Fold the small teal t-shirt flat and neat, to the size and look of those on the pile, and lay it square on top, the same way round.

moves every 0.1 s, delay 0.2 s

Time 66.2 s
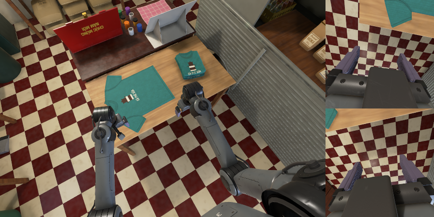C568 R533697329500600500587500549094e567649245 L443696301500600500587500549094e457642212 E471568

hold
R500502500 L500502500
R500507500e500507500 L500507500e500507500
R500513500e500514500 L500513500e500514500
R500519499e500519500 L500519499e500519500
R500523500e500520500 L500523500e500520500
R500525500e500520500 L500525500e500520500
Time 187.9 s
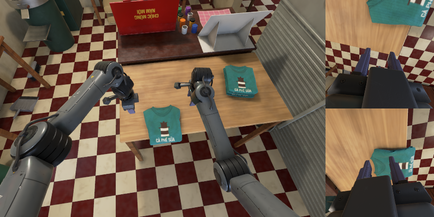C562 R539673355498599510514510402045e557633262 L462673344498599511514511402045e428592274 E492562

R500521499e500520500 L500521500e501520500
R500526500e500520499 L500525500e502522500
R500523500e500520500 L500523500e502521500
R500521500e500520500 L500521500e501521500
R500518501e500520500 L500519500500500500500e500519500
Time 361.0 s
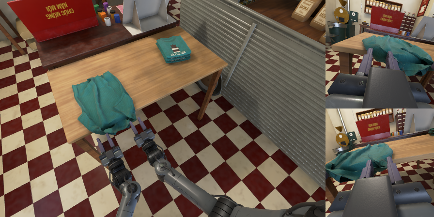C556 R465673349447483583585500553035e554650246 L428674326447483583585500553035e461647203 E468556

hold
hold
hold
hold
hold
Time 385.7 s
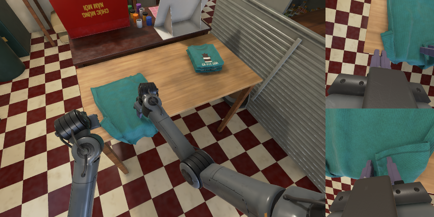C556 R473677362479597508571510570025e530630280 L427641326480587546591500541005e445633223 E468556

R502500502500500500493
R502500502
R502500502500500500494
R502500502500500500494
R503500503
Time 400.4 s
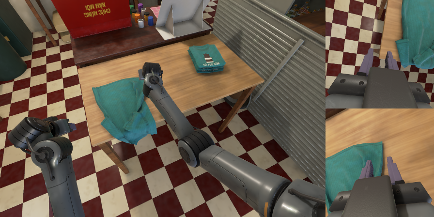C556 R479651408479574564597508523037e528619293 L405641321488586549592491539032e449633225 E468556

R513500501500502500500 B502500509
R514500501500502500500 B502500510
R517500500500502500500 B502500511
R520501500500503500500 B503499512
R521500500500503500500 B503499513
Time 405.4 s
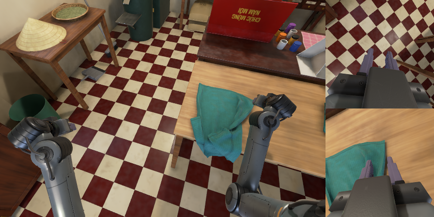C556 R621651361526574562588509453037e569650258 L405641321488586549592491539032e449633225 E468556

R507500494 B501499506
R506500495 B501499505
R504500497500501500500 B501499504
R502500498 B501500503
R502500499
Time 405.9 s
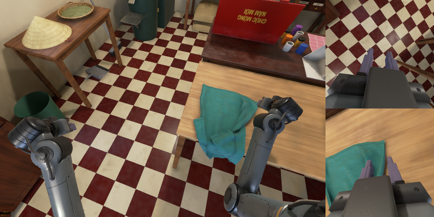C556 R625651358527574561587509451037e568650257 L405641321488586549592491539032e449633225 E468556

hold
hold
R501500500
hold
hold
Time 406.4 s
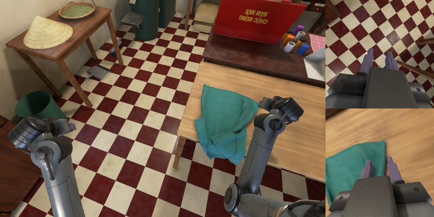C556 R625651358527574561587509451037e568650257 L405641321488586549592491539032e449633225 E468556

R502502503499500501500
R505505507497501501500
R508507512495502502500
R510509515493502503500
R512512517492502504500
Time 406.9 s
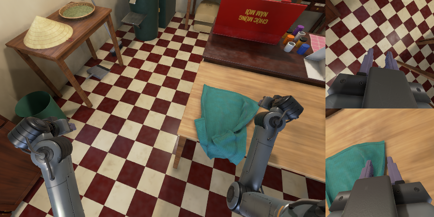C556 R627653361527577557586508449037e573649260 L405641321488586549592491539032e449633225 E468556

R512514518491503504500
R511515518490503504500
R511515516490503504500
R509514513490503505500
R507514511490503505500
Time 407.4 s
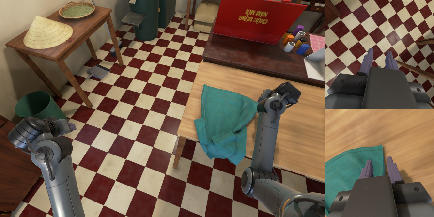C556 R634661371523588541582505443037e586643273 L405641321488586549592491539032e449633225 E468556

R506515509490503504500
R505515507491502504500
R503514505492502504500
R502514503494502503500
R501514502497501501500
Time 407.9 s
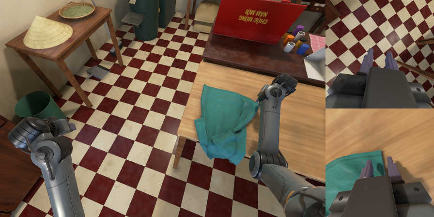C556 R637670375517596523579501439037e592635284 L405641321488586549592491539032e449633225 E468556

R500514502
R500512502500500500500
R500510501
R500507501
R500506500500500500494
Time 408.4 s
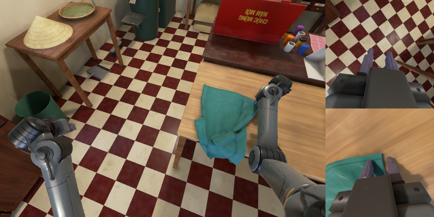C556 R637677377516597520578500438037e591634286 L405641321488586549592491539032e449633225 E468556

R499503501
R498501502500500500488
R498501502
R498501501500500500488
R498501501
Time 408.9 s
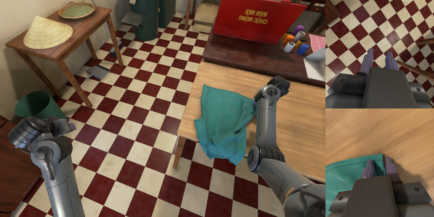C556 R637678377516597520578500438025e590634287 L405641321488586549592491539032e449633225 E468556

R497501502500500500493
R497501502
R497500502500500500494
R497500502500500500494
R497500502
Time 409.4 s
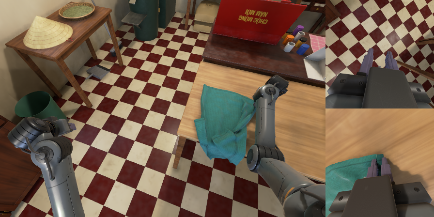C556 R635678378516597520578500438003e590634287 L405641321488586549592491539032e449633225 E468556

hold
hold
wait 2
R499496501500499499500
R498491503501498499500
R498486505502496498500
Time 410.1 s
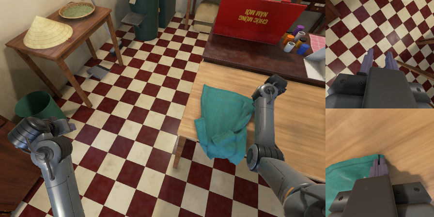C556 R635678379516597520578500438003e590634288 L405641321488586549592491539032e449633225 E468556

R497482506502495498500
R495480507502494497500
R492480509502493497500
R491484510502493496500
R489489509502494495500
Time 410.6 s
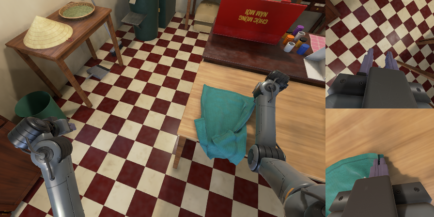C556 R632668382518595525584498445003e590634288 L405641321488586549592491539032e449633225 E468556

R487492509501494495500
R484495509500495494500
R483495510500495493500
R482497509500495493500
R483500508499496494500
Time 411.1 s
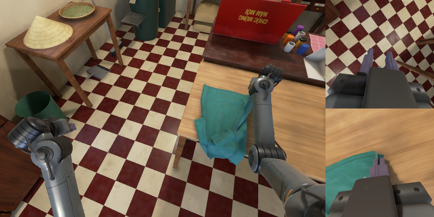C556 R625663387525592529589490455003e591633288 L405641321488586549592491539032e449633225 E468556

R484503507497497494500
R485507507496497494500
R486511507496497494500
R488514505497498494500
R490514503497498495500
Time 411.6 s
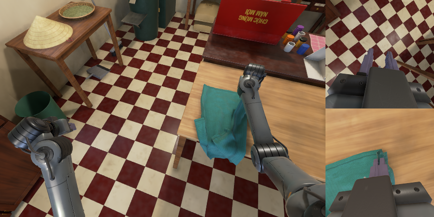C556 R616665392534590527590477462003e592631290 L405641321488586549592491539032e449633225 E468556

R493512502497498497500
R495508502498499498500
R497504502
hold
hold
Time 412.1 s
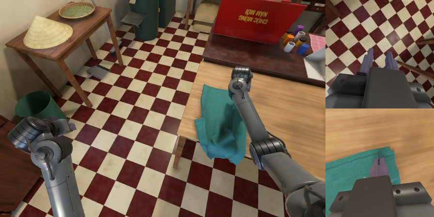C556 R612671393540588524589468466003e591630292 L405641321488586549592491539032e449633225 E468556

hold
hold
R498502501501500500500
R496505501502499501500
R495507501502499502500
R496507502502500501500
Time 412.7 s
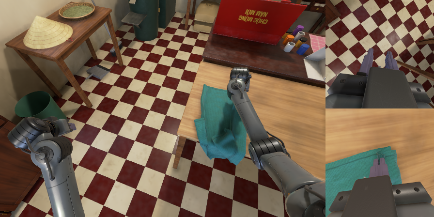C556 R611672394540588525589470466003e590630292 L405641321488586549592491539032e449633225 E468556

R497507502502500501500
R499508501
R500507500
R500505501
R500502502
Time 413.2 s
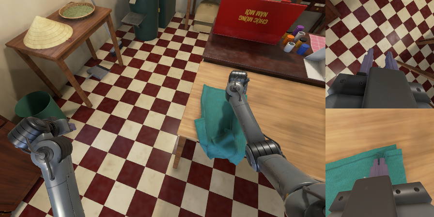C556 R609676394538588527590472466003e588632291 L405641321488586549592491539032e449633225 E468556

R501501503
R503501504501500500500
R504501506
R505501508502500500500
R506501509503500500500
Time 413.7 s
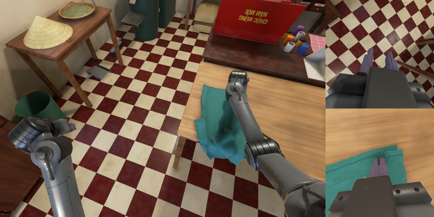C556 R610677396538588528590473465003e587631292 L405641321488586549592491539032e449633225 E468556

R506501510
R506501510502499500500
R506501510503499500500
R506501510503500501500
R506501510
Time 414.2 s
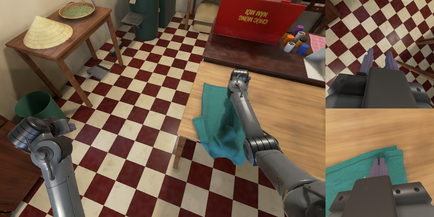C556 R613677402537587532590474465003e586629295 L405641321488586549592491539032e449633225 E468556

R506501510502500500500
R506501510503500500500
R506501510503500500500
R506501510502500500500
R506501510502500500500
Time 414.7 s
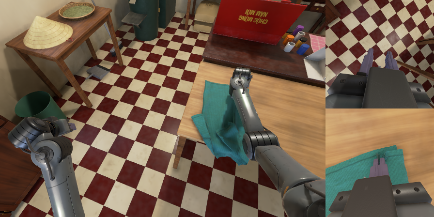C556 R616677407537586536590477463003e585625299 L405641321488586549592491539032e449633225 E468556

R506501510503500500500
R506501510
R505501509502500501500
R504501507
R504500505501500500500
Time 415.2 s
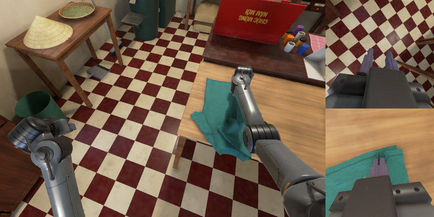C556 R619677413536584539590479462003e585621303 L405641321488586549592491539032e449633225 E468556

R503501503501500500500
R501501502
hold
hold
R500498500
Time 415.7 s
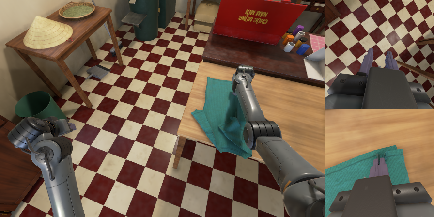C556 R621677414536584541590480462003e585619304 L405641321488586549592491539032e449633225 E468556

R500495500500500500510
R499495500
R498496501500500500521
R497497501
R497497501500500500524
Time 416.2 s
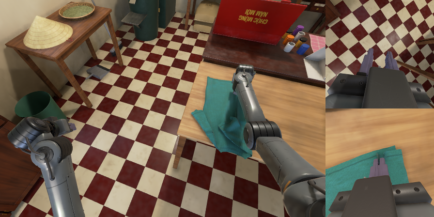C556 R620675415536584541590480462006e585619304 L405641321488586549592491539032e449633225 E468556

R497498501
R497498501
R497498501
R498498501
R498498500
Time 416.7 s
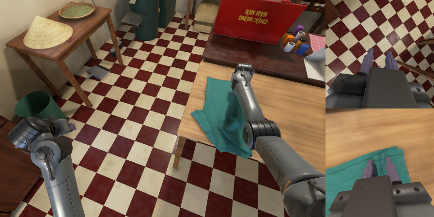C556 R618673415536584541590480462030e584619305 L405641321488586549592491539032e449633225 E468556

R498496500500499500500
R497494499
R495492498501499501500
R493490497501498501500
R492488496500498501500
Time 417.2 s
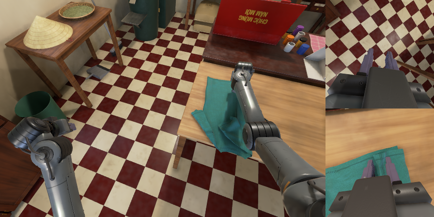C556 R617671415535584542591481463030e584621303 L405641321488586549592491539032e449633225 E468556

R491486495500498502500
R488485494500497502500
R486486492500496502500
R485486491501496502500
R484486490501495502500
